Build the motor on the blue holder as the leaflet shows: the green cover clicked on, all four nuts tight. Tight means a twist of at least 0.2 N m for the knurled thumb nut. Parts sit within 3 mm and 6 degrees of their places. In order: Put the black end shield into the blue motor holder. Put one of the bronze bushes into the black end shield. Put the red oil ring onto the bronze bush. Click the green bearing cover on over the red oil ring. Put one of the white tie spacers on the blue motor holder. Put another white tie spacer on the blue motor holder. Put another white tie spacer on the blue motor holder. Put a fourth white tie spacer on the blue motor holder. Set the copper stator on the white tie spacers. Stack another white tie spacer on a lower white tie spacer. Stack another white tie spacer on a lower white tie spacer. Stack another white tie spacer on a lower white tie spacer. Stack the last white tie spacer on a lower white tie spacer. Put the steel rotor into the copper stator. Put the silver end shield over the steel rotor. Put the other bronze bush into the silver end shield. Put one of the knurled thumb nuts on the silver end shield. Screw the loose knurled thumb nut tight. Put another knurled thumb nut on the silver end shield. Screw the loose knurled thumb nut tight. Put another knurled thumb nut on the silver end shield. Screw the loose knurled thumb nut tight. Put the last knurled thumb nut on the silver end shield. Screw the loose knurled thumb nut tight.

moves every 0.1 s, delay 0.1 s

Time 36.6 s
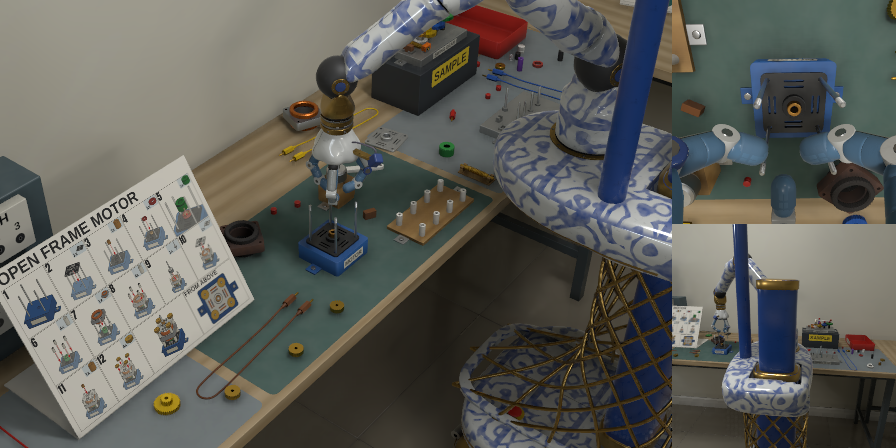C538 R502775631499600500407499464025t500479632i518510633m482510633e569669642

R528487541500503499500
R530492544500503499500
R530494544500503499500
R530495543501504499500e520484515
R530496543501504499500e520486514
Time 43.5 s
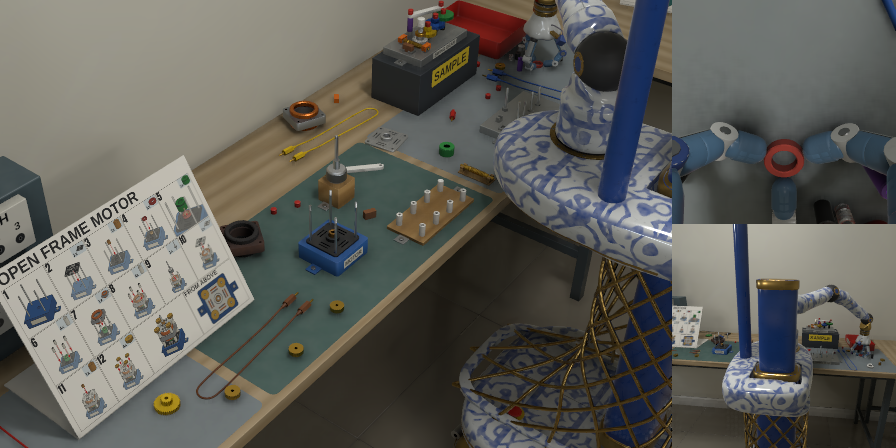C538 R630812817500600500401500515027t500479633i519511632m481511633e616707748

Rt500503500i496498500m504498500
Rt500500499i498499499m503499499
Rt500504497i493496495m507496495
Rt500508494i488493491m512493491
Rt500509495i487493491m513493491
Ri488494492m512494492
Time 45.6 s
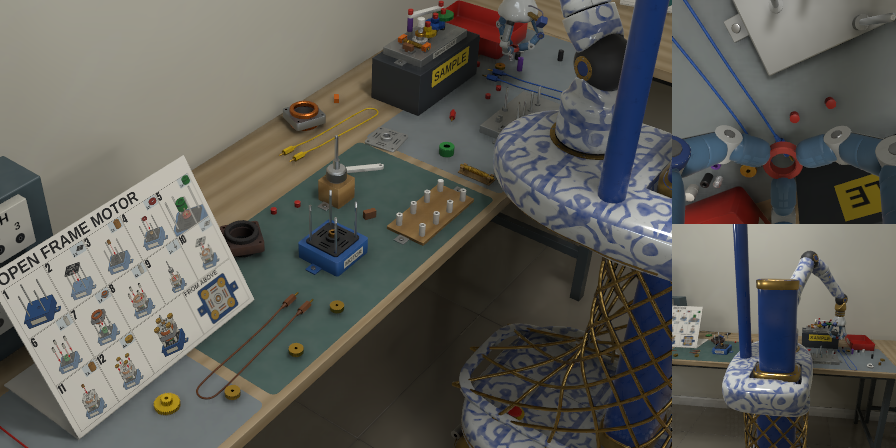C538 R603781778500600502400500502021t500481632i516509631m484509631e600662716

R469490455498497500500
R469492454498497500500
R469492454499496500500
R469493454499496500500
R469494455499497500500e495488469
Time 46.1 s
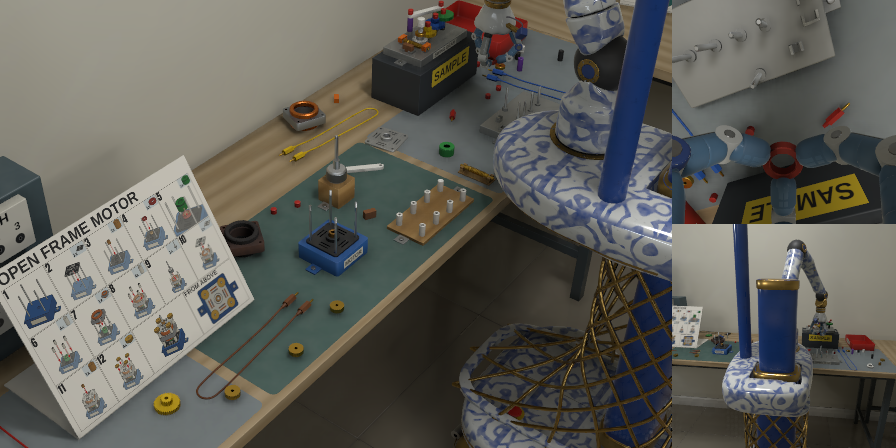C538 R588776755500600501400500496021t500481632i516509631m484509631e598654701

R469494454499497500500
R469494454499496500500
R470495455499496500500
R470495455499497500500
R469495454499496500500
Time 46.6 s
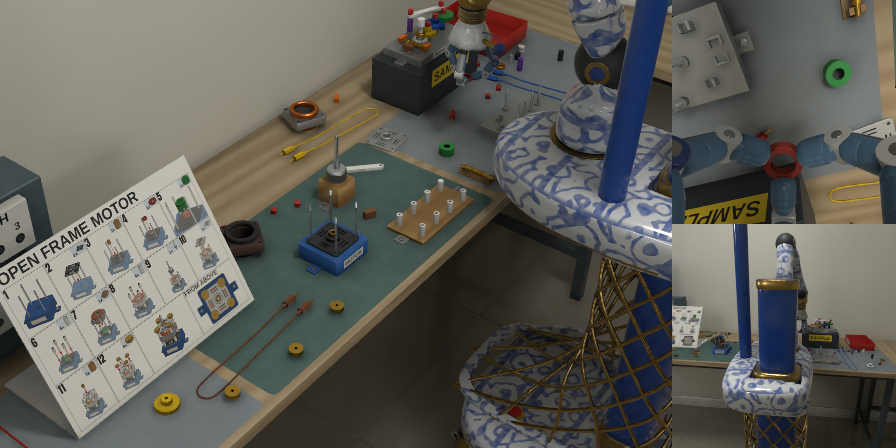C538 R569773728500600501401500489021t500481632i516509631m484509631e598647682

R469496454499496500500
R469497454499497500500
R469497454499496500500
R470497455499496500500
R469498455499497500500e492502482
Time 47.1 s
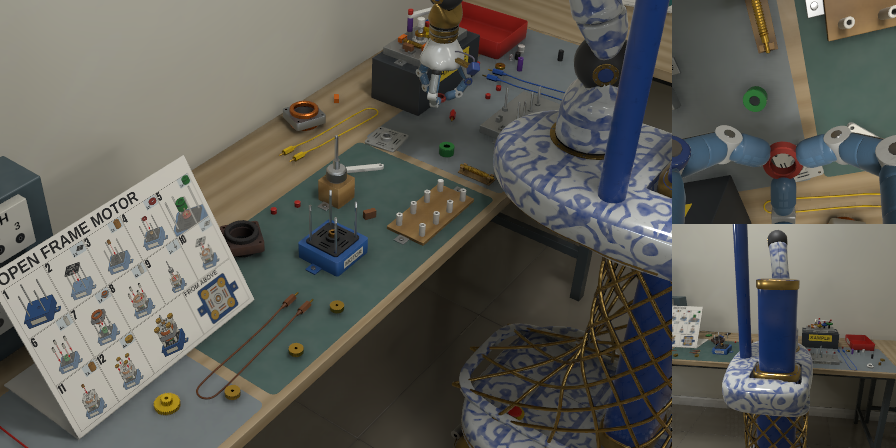C538 R552771703501600501402501481021t500481632i516509631m484509631e596646672

R468498455499497501500e490503481
R469498454499496501500
R470499455499496500500
R469499455499496500500
R469500455499497501500
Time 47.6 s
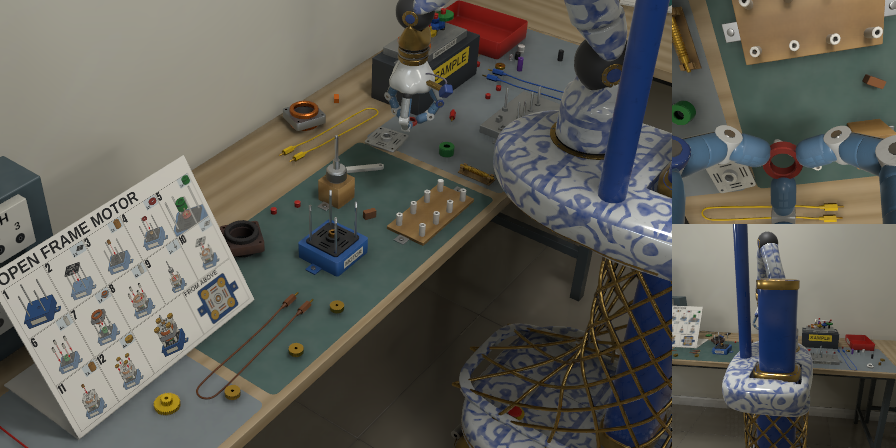C538 R535770677501600501403501475021t500481632i516509631m484509631e590649662

R469500455500497501500
R469501454500496500500
R469501454499496500500
R469502455499497501500
R469503455499497501500e482517478
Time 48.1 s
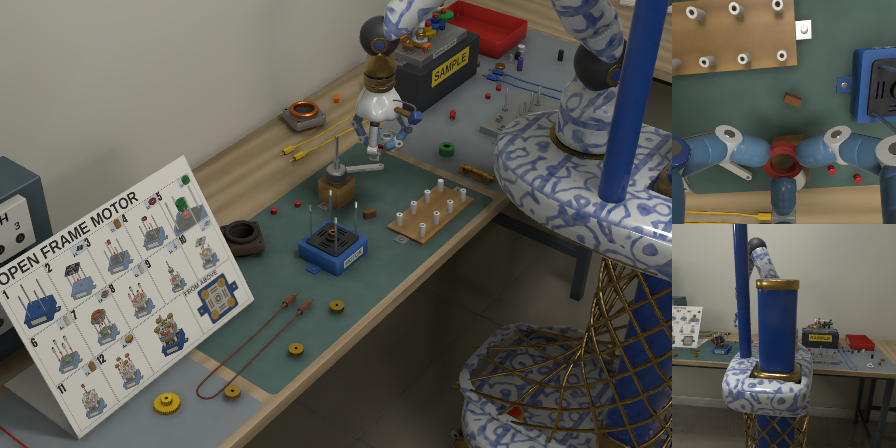C538 R517771652501600501405501469021t500481632i516509631m484509631e580656652

R469504455499496501500
R469506455500496501500
R470511457500496501500
R473518461499497501500
R482532476499498501500t500508495i489493493m511493493
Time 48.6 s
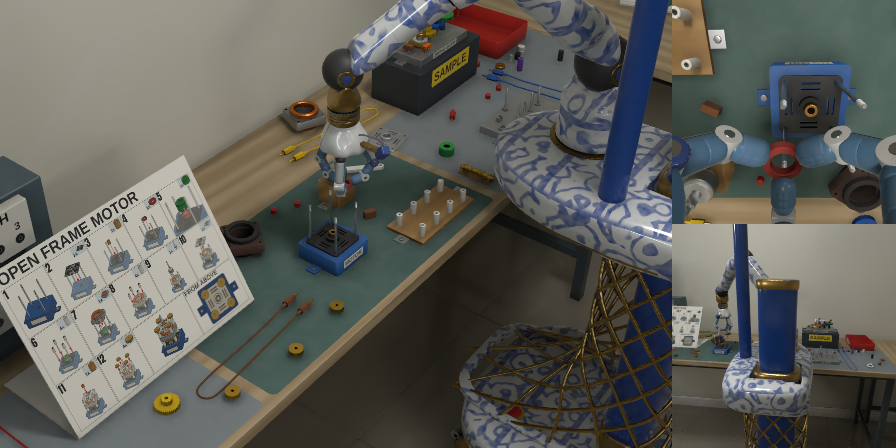C538 R501777628501600501407501463021t500481632i516509631m484509631e568669640

R493544492
R499543500
R501537500i488493492m512494492
R501520500
hold
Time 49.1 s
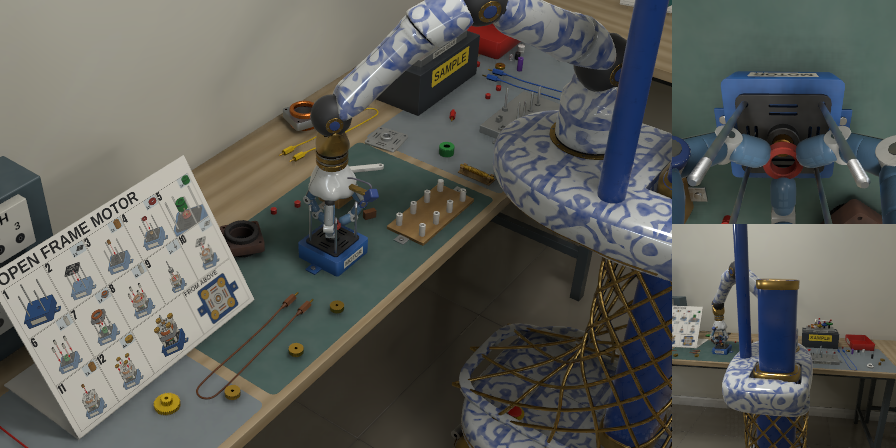C538 R499795626501600500408501462021t500481631i516509631m484509632e561679638

hold
hold
R501502500
R502504500
R502505500
R501506500
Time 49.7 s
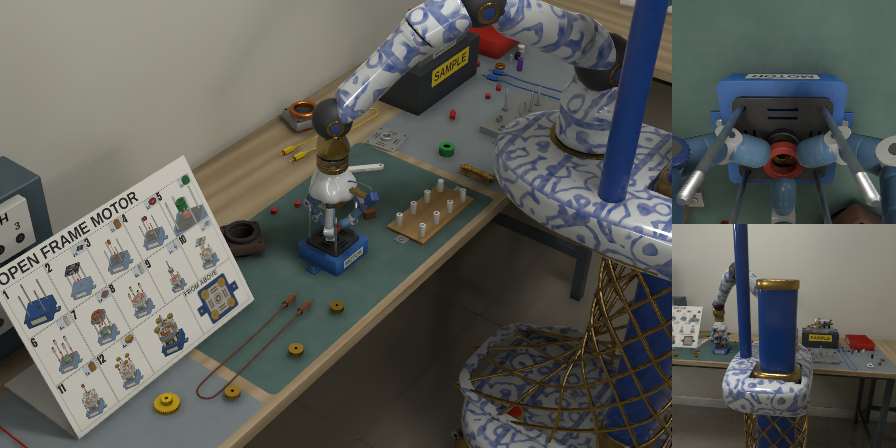C538 R499796626501600500408500461021t500481631i516509631m484509632e561680638

R501506500
R501506500
R501506500
R501507500
R500500500500500500500
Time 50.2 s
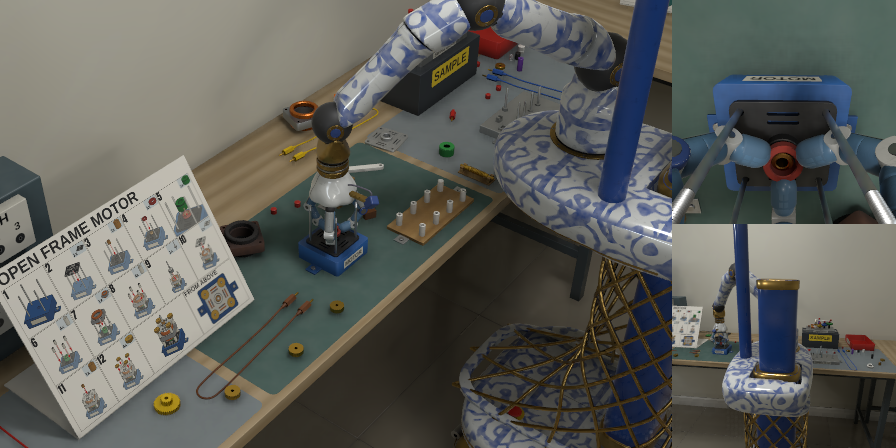C538 R499798626501600500408500461020t500481631i515509631m485509630e560682638

R501497500m510494495
R501498500
hold
hold
hold
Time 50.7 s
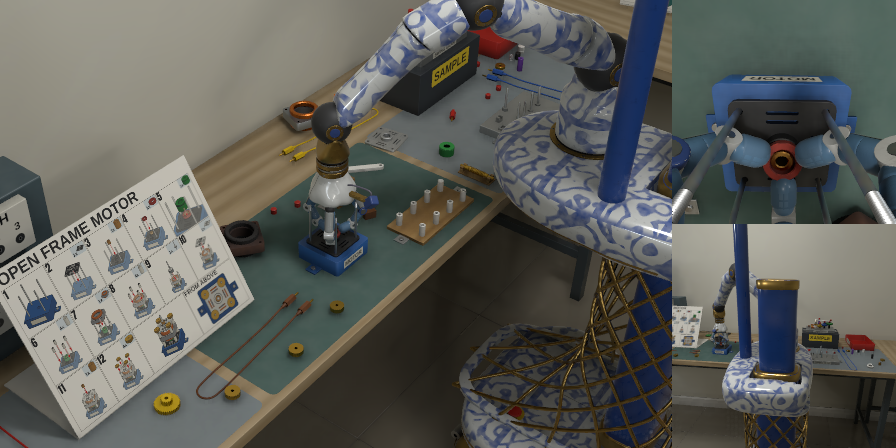C538 R499798626501600499408500461020t500481631i515509631m485508631e560681638

R502500500501501501500
R501501501502502501500
R501502502
R500504503501502500500
R500505504
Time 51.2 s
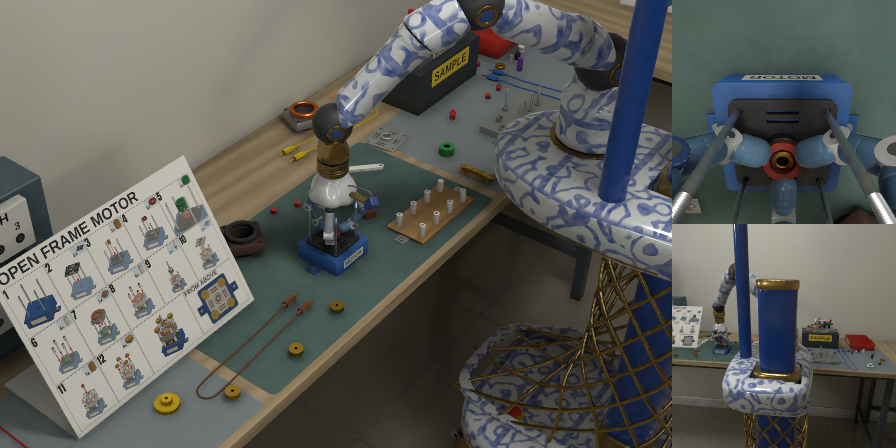C538 R499798626500600500407500462020t500481631i515509631m485508631e560681638

R501499500500500500500
R501499499
hold
hold
hold
hold
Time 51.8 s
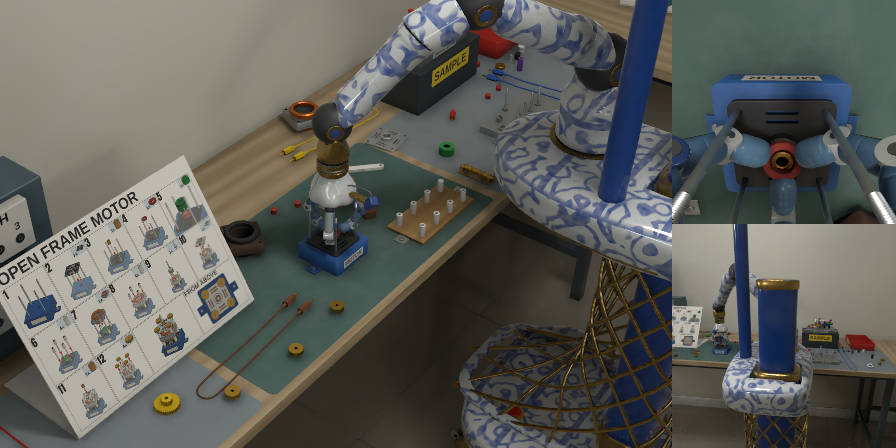C538 R499798626500600499408500462020t500481631i515508631m485508631e560681638

R501501501
R501502502502501501500
R501503502
R500504503
R500500500500500500500
R501500500
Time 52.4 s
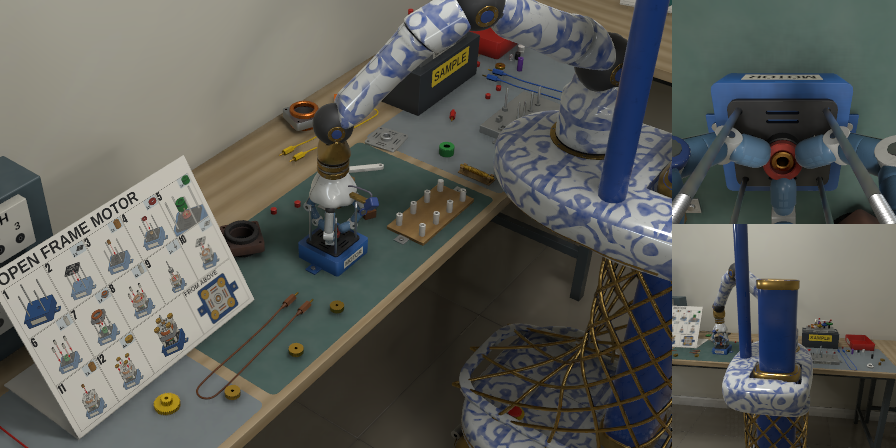C538 R499798626500600500407500462020t500481631i515509631m485508631e560681638

R501500500501501500500
hold
hold
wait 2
R502501501
R502502501t500508495i489493492m510493494
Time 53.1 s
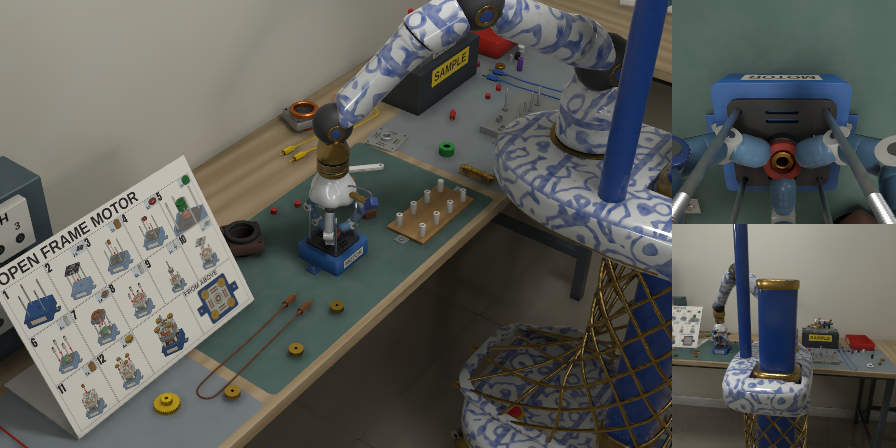C538 R499798626500600500407500462020t500481631i515509631m485508631e560681638

R501503501
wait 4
R501503502
hold
hold
R501502502
R501500502
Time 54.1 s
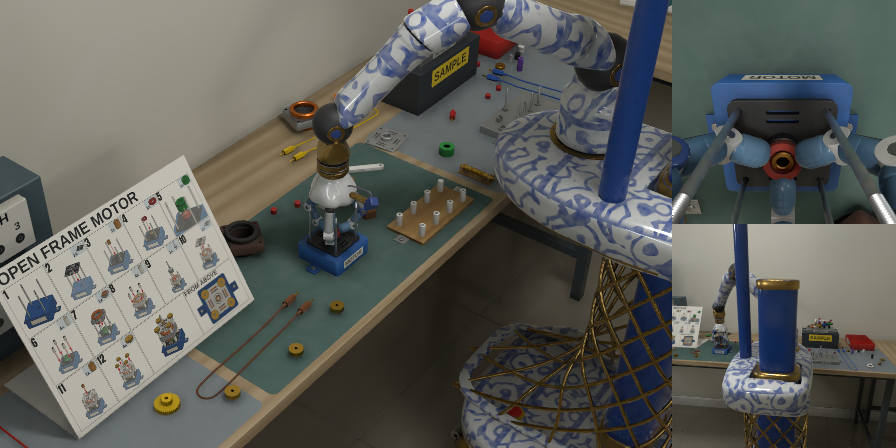C538 R499798626500600500407500462020t500481631i515509631m484508631e560682638

R502501502
R501500501
R500499499
R501500501
R501502503
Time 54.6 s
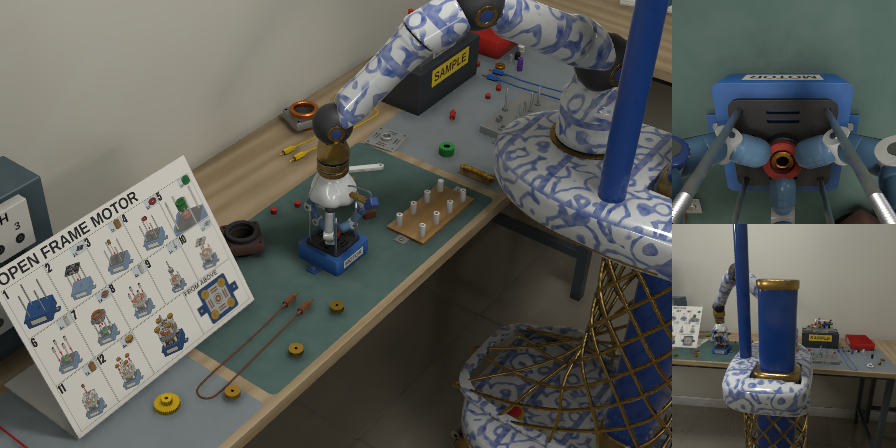C538 R499798626500600500407500462020t500481631i515508631m484508631e560681638

R501503503
R501503502
R501504502
hold
R499502501
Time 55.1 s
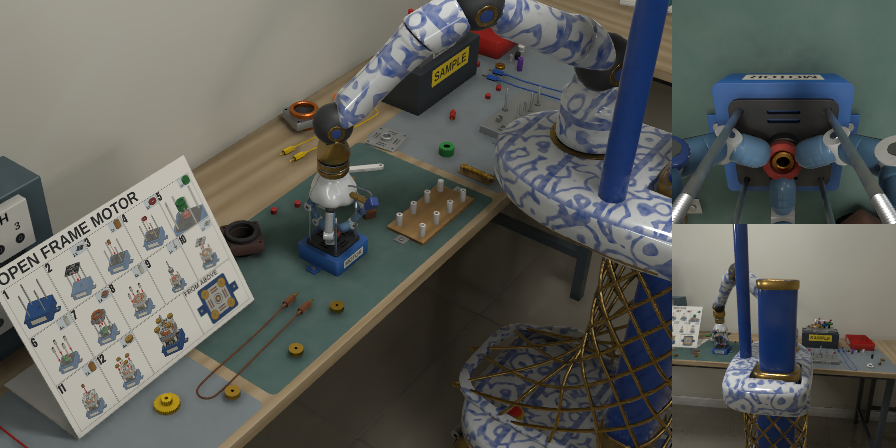C538 R499798626500600500407500462020t500481631i515509631m484508631e560681638

R501501502
R501502503
hold
R501503502
hold
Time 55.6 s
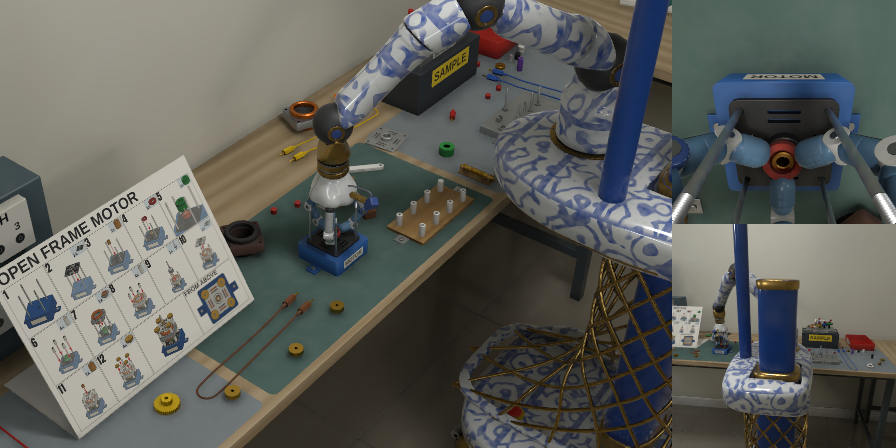C538 R499798627500600500407500463020t500481631i515508631m484508631e560681638

R500503502t500509494i490493493
R500502502
hold
R500501502
R501500502
R502500501
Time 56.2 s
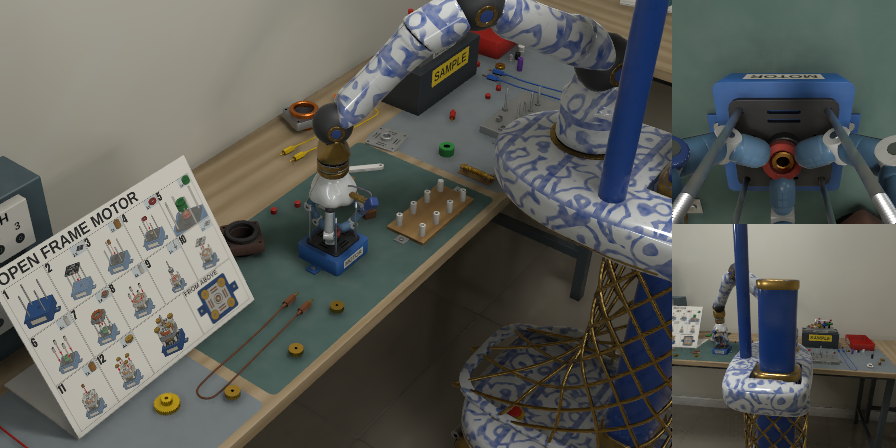C538 R499798627500600500407500463020t500481631i515508631m484508631e560681638

hold
R501499500
R501500500
R501501501
R500502501
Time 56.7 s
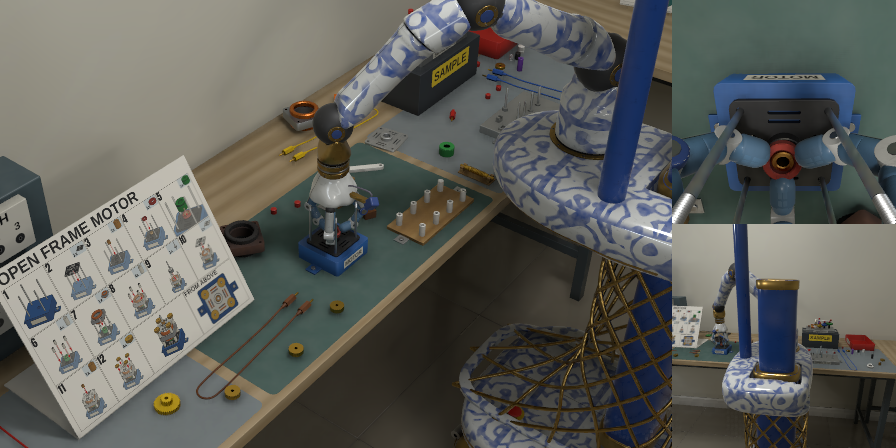C538 R499798627500600501407500463020t500481631i515508631m484508631e560681638

R500503501
hold
R501504501
R501503499
R500501499
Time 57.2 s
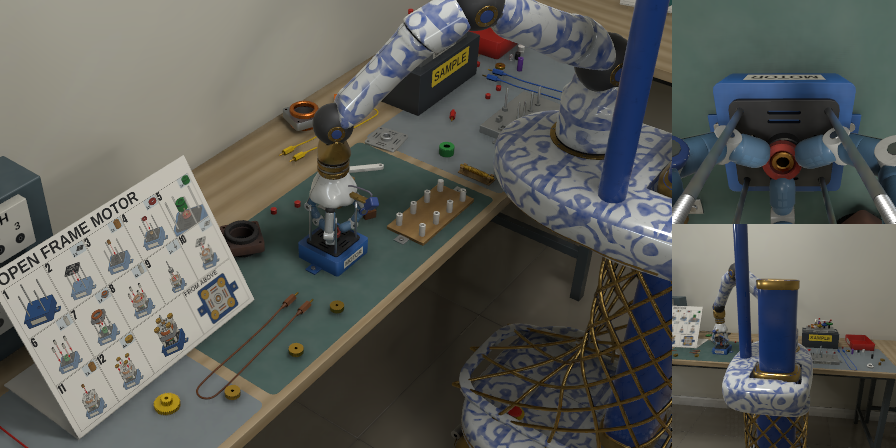C538 R499799627500600500407500463020t500481631i515508631m484508631e560681638

R500502500
hold
R500502501
R500503501
hold
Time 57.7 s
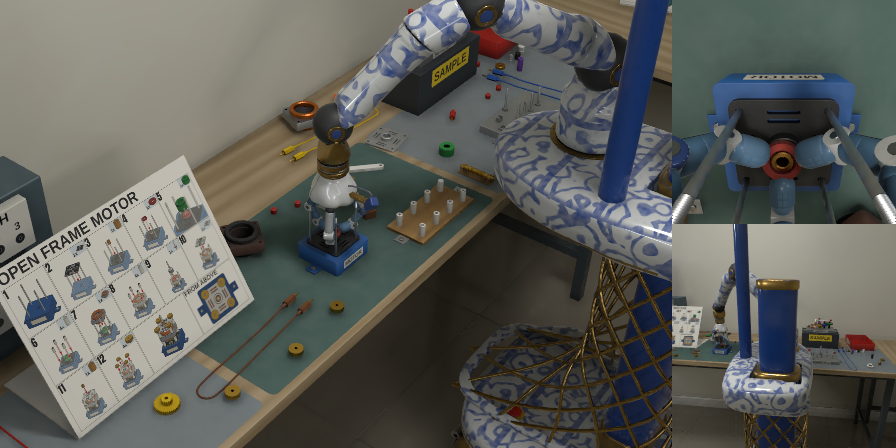C538 R499799627500600500407500463020t500481631i515508631m484508631e560682638

R500501499
R499501499
R499501500
R500502501
hold
R500503501
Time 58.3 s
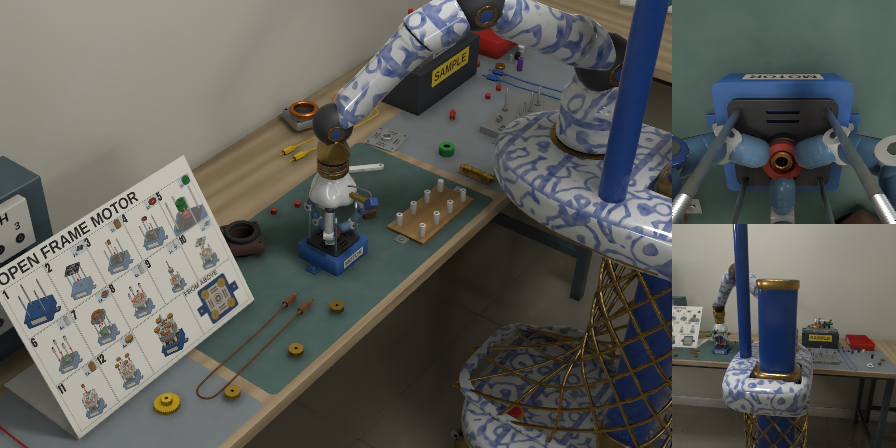C538 R499799626500600500407500462020t500481631i515508631m484508631e560682638

hold
R499502499
R498501499i491492494
R498501498
R499500499
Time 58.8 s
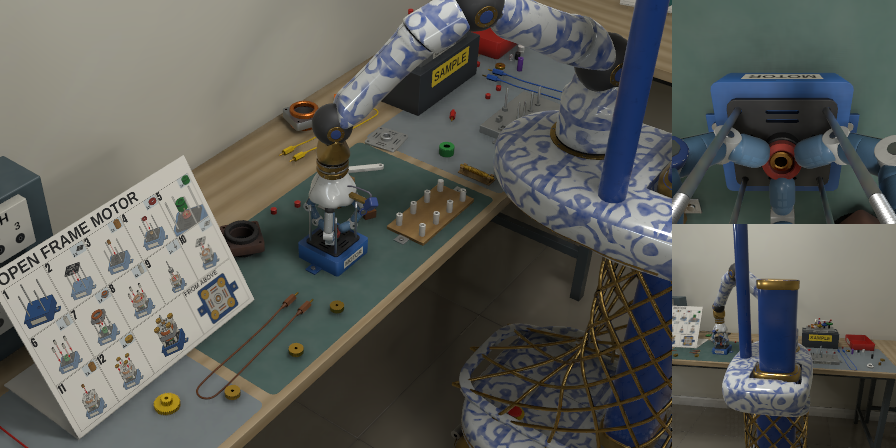C538 R499799626500600500407500462020t500480631i515508631m484508631e560682638

R500500501
R500501501
R500502501
hold
R500503501
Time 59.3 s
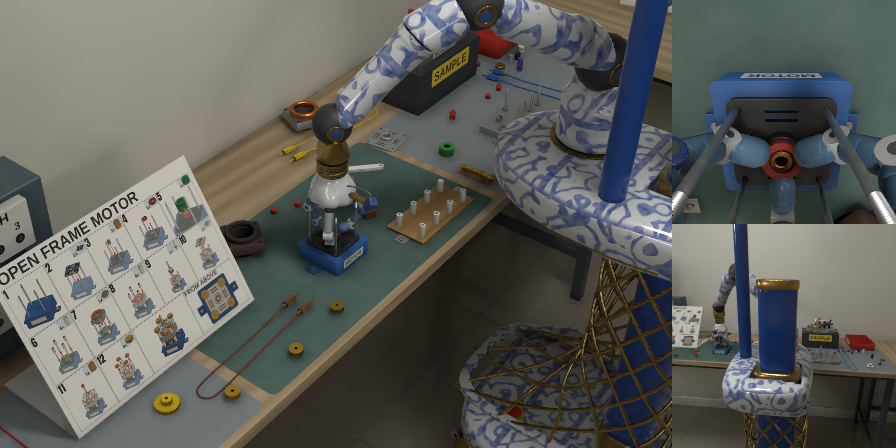C538 R499798626500600500407500462020t500480631i515508631m484508631e560682638

R499502500
R499501501
hold
R500500502
R500499502
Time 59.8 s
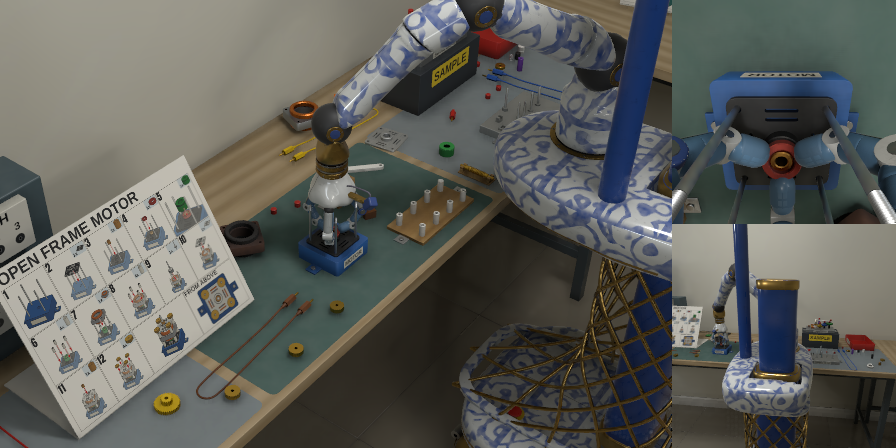C538 R499798626500600500407500462020t500480631i515508631m485508631e560682638

hold
R501499502
hold
R501500501
R501502501
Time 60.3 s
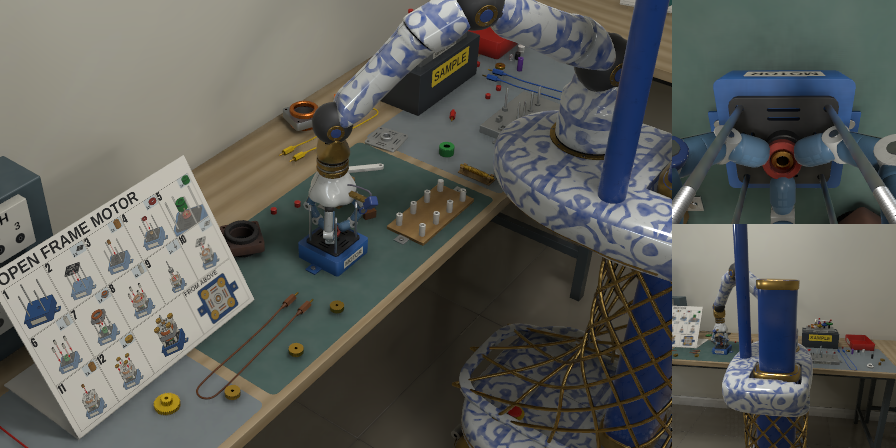C538 R499798627500600501407500463020t500480631i516508632m485508631e560681638

R500502501
R500503501
R501503500
hold
R501501500
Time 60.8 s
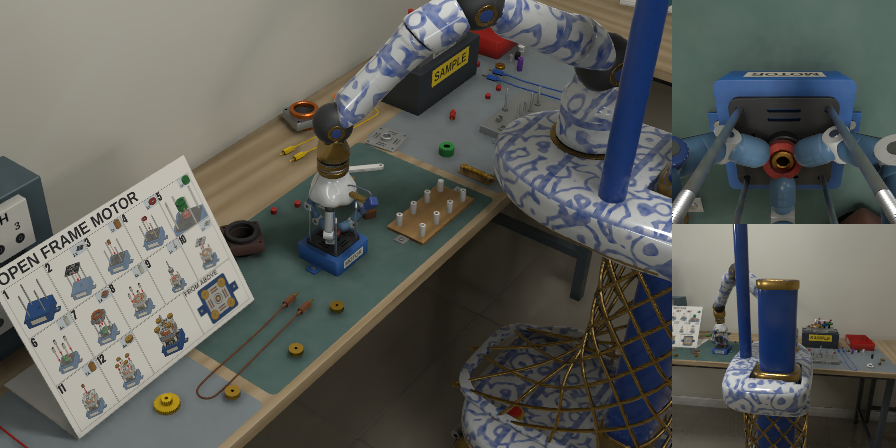C538 R499798627500600501407500463020t500480631i516508631m485508631e560681638

R502501500
R503501500
R504499499
R502500499
R500501500
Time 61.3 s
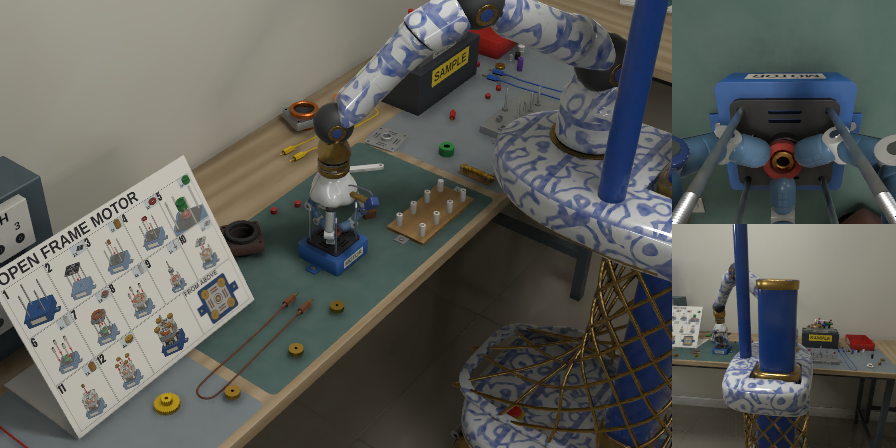C538 R499798627500600501407500463020t500481631i515508632m485508631e560681638

R499502500
R500503500
hold
hold
R502502498
R503502497i490493493
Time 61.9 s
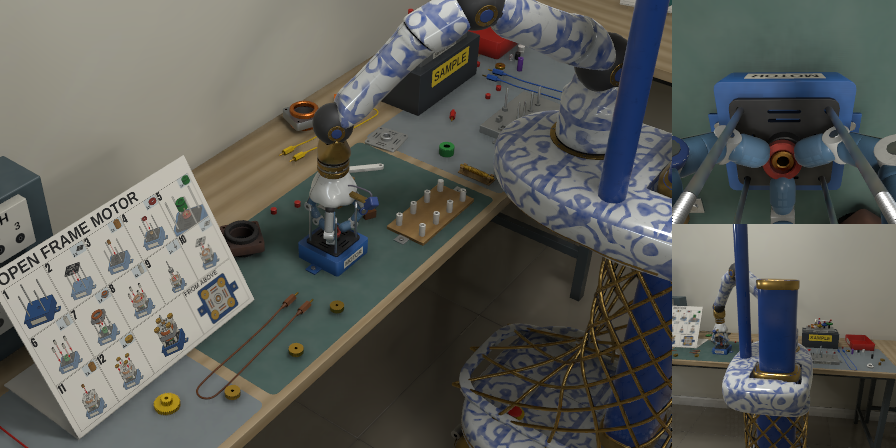C538 R499798627500600501407500463020t500481631i515508631m485508631e560681638

R503501498
R503500497
R501500498
R500501498
R500502499
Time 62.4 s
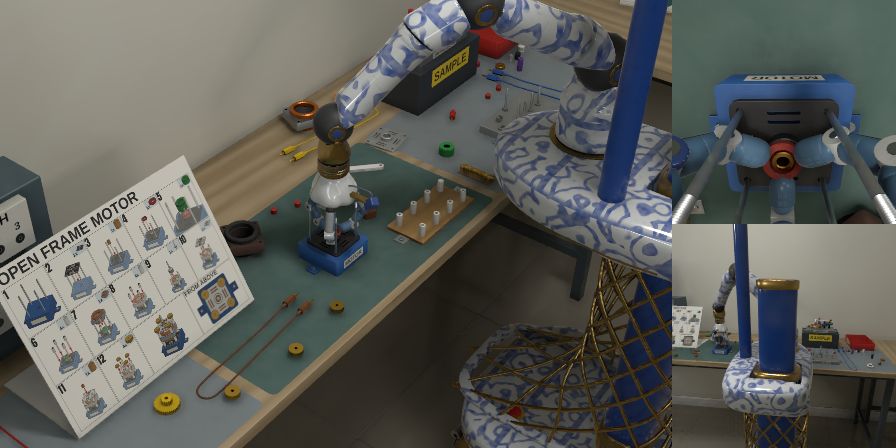C538 R499798627500600500407500463020t500481631i515508631m484508631e560681638

R500502499
R500503499
R501503498
R501501497
R501501496
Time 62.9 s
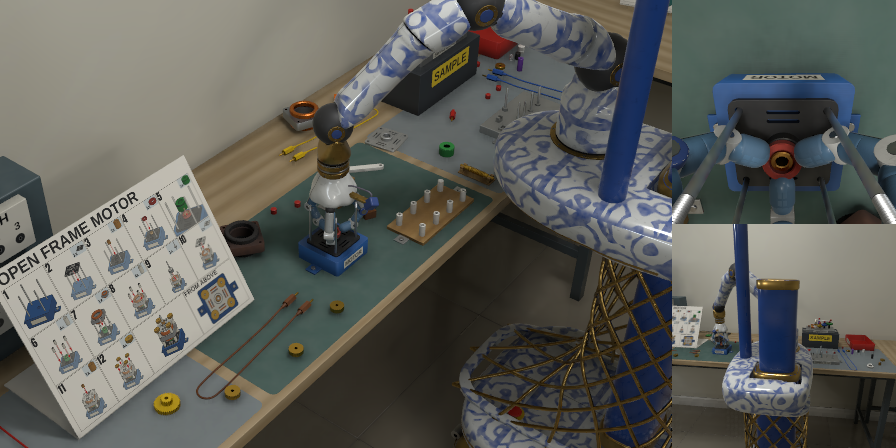C538 R499798627500600500407500463020t500480631i515508631m484508632e560681638

R501502498
R500502500
R500503500
hold
R501504499
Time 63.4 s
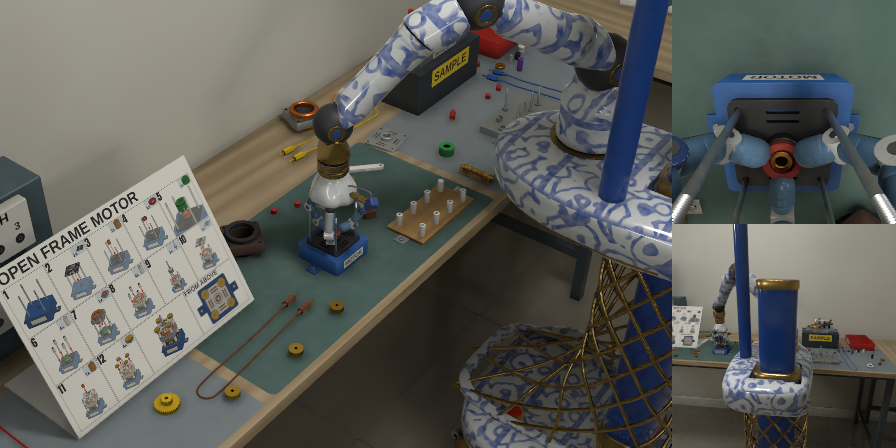C538 R499798626500600500407500463020t500480631i515508631m484508632e560681638

R501503498
R500502497
R500502498
R500502499
R500502500
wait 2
R500502498
R499501497
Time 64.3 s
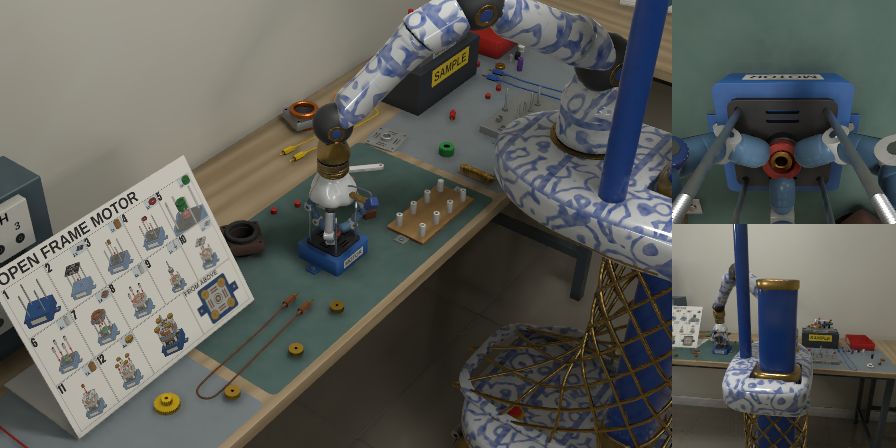C538 R499798626500600500407500463020t500480631i515508631m484508632e560682638

R499501496
R499500496
R499499497
R500500499
R500502500
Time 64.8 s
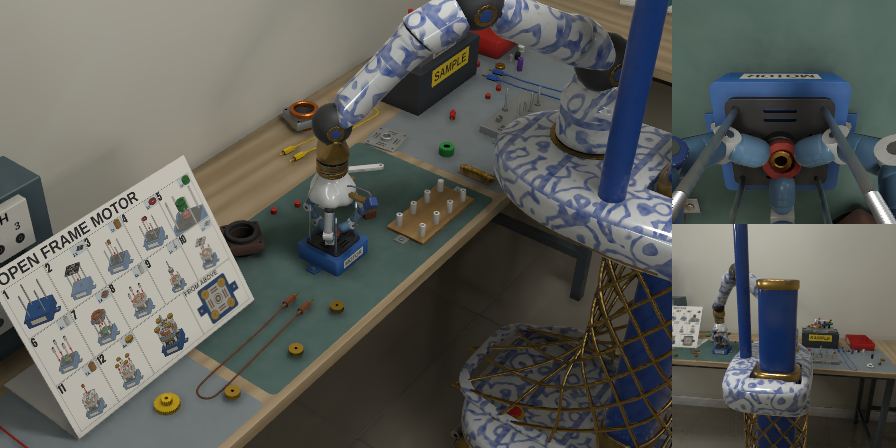C538 R499798626500600500407500462020t500480631i515508631m485508632e560682638

hold
R500503499
hold
R500502498
R499501498
R498501497
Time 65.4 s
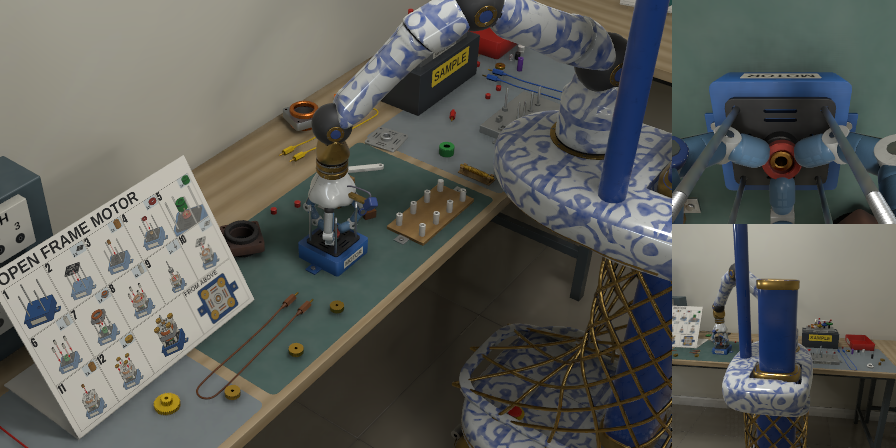C538 R499798626500600500407500462020t500480631i515508631m485508632e559682638

R498500498
R501500500
R501501500
R501502500
hold
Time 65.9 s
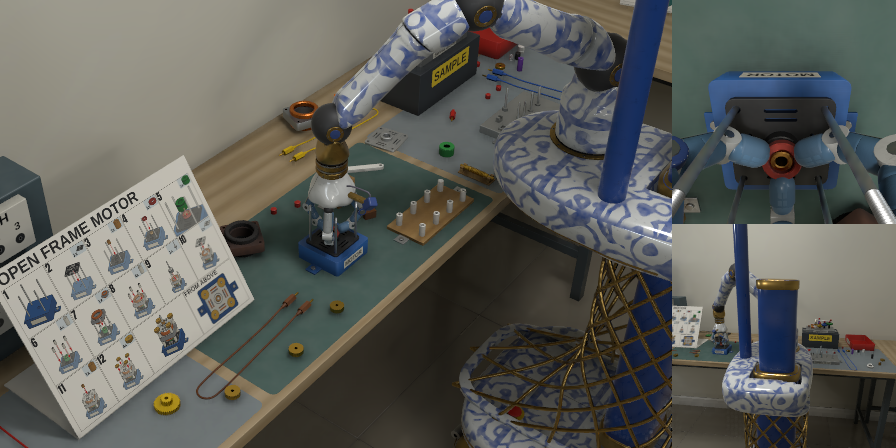C538 R498798626500600500407500462020t500480631i515508631m484508632e559682638

R501503499
R500503500
R500501501
hold
hold
R501499502
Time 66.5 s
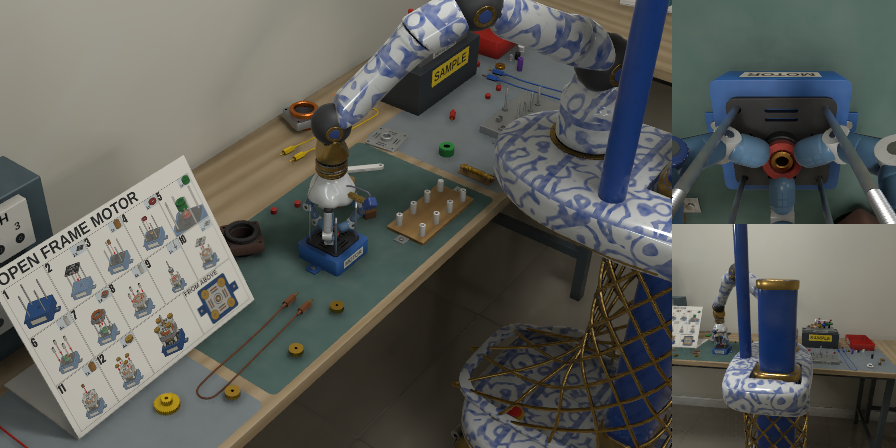C538 R498798626500600500407500463020t500480631i515508631m484508632e559682638

R501500502
R500500501
R501499501
R501500501
R500501501
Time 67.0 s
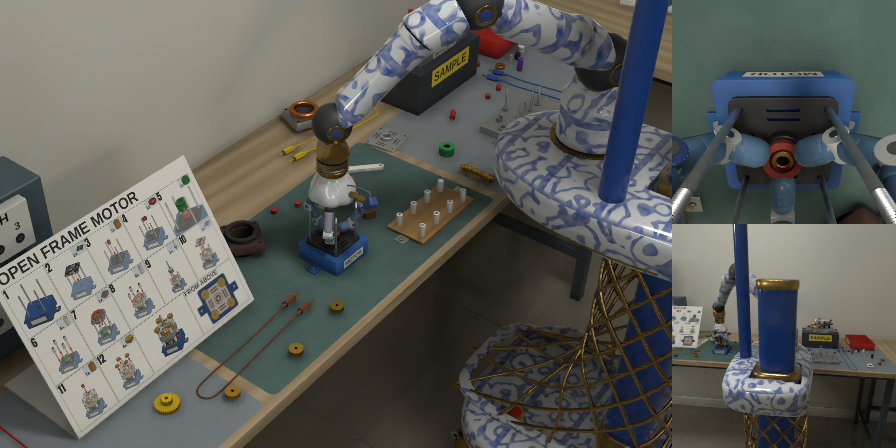C538 R499798627500600501407500463020t500480631i516508631m485508632e560681638

R500502501
R500503501
hold
hold
R501501500i490494494m510493493
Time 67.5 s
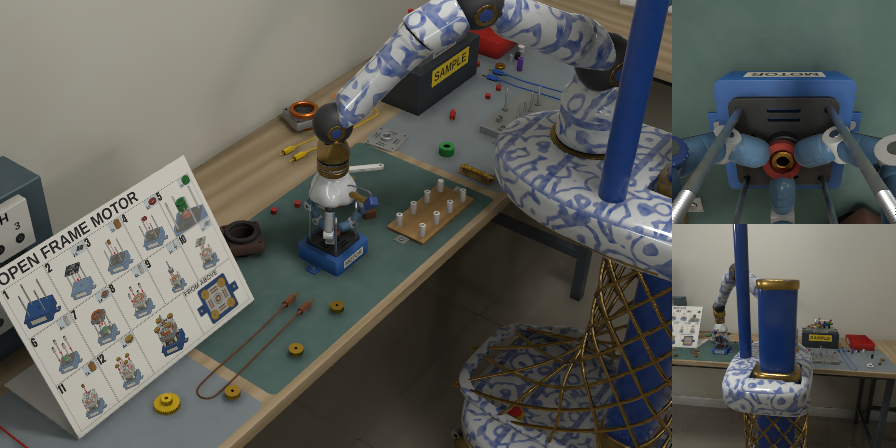C538 R499798627500600501407500463020t500480631i516508631m485508632e560681639

hold
R502501501
R503500500
hold
R500501500
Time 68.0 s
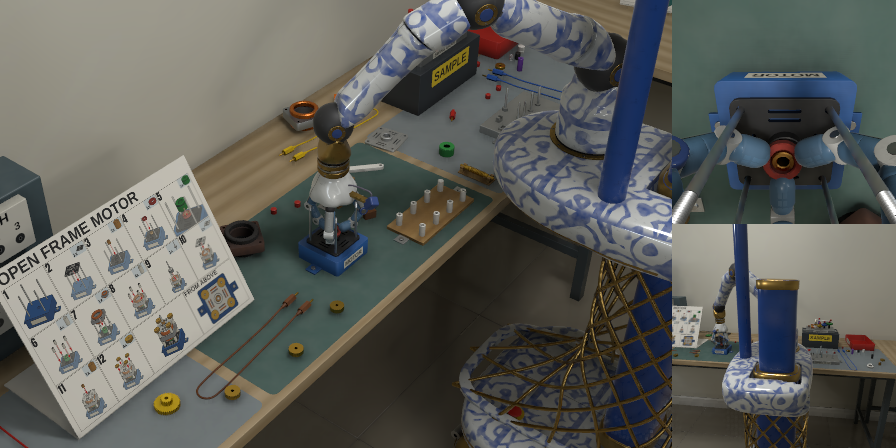C538 R499798627500600501407500463020t500481631i515508632m484508631e560681638

R500502500
hold
R500503500
hold
R501503500
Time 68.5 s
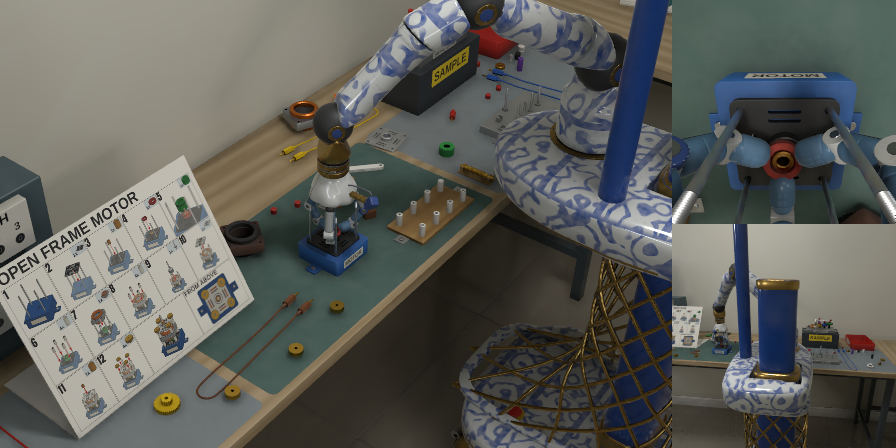C538 R499798627500600501407500463020t500481631i515508631m484508631e560681639

R503502498
hold
R502501498
R502500498
hold
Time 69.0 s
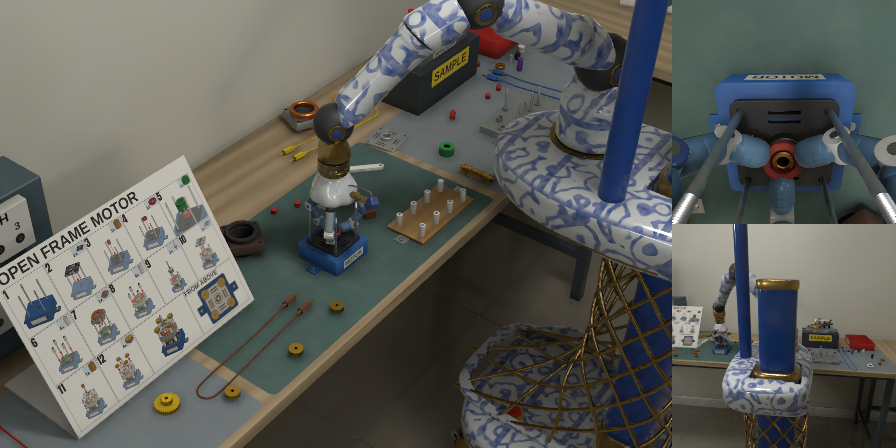C538 R499798627500600501407500463020t500481631i515508632m484508631e560681638

R501501499
R500502499
R500503499
hold
R501502498
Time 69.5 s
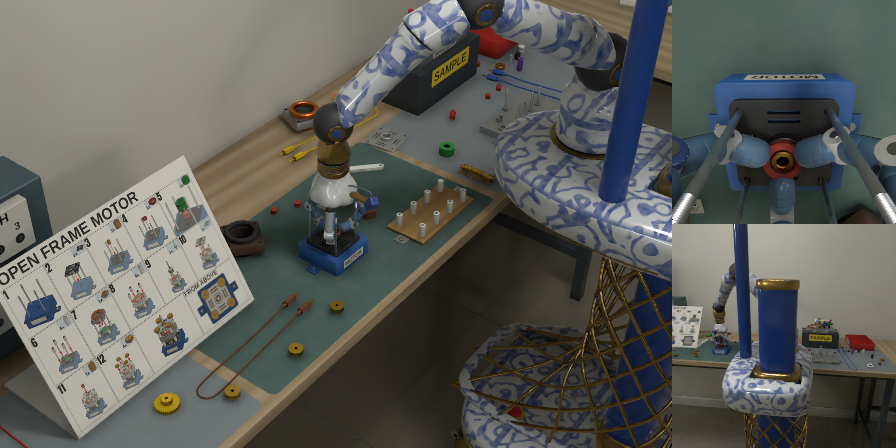C538 R499798627500600500407500463020t500481631i515508631m484507631e560681638

R502502498
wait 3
R501498498
R501493498
R502489498
R502489499
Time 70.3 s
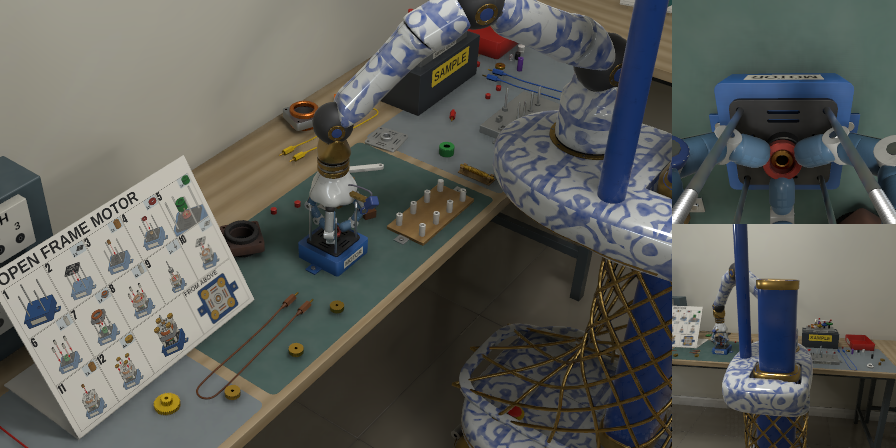C538 R499797626500600501407500463020t500481631i515508632m484507631e561680639

R501493499
hold
hold
hold
R500500499499500499500t500508495i490492492
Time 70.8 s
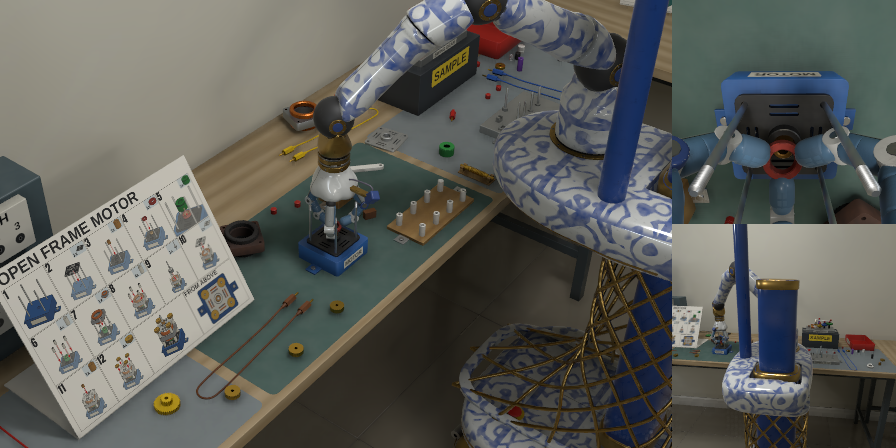C538 R499795627500600501407500463020t500481631i515508632m484507631e561679639

R499501499496500496500
R498503499495500495500
R498504500496500497500t500506496i494495495m507496496
R499505500
R500505500
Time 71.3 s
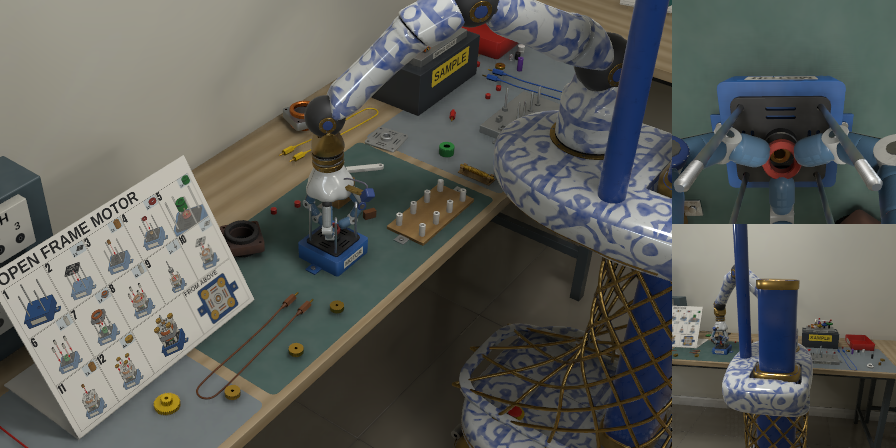C538 R499797626505600495407503463020t500480631i516508632m485507631e558682642

R500505500i493495495
R500505500
R500505500
R500504500t500507496
R500500500t500508495i491495494m509495494
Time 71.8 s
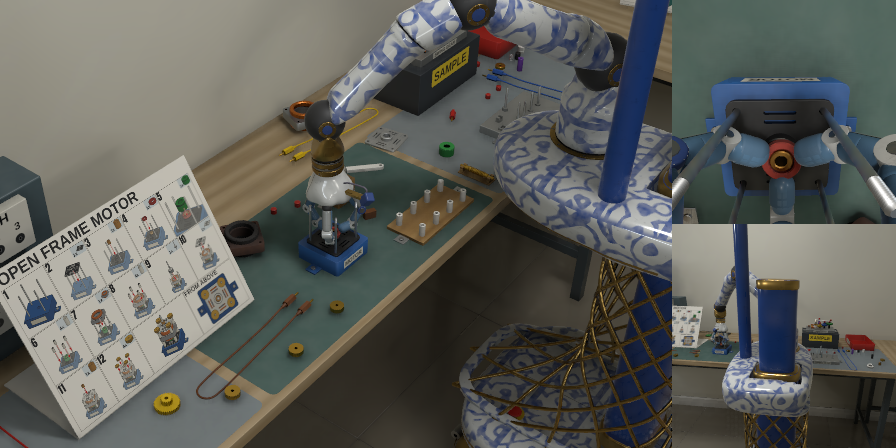C538 R499799626505600495407503463020t500480631i516507631m484507632e557683642

Rt500509495i490494493m510494493
hold
hold
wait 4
R500501500
R500502500
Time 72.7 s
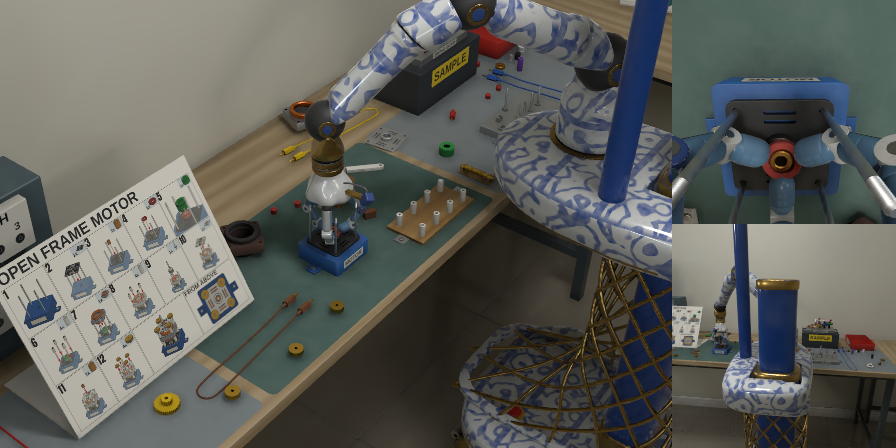C538 R499799626505600495407503463020t500480631i516508631m485507631e557683642

hold
R500503500
hold
R500501500
R501500500
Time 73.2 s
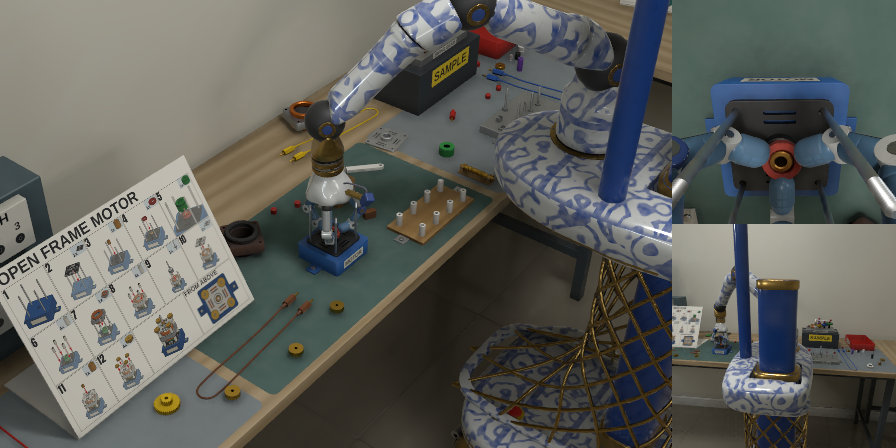C538 R499799626505600495407503463020t500480631i516508631m485507631e557683642

R501501501
R500500500
R499499499
R499500499
R500502499
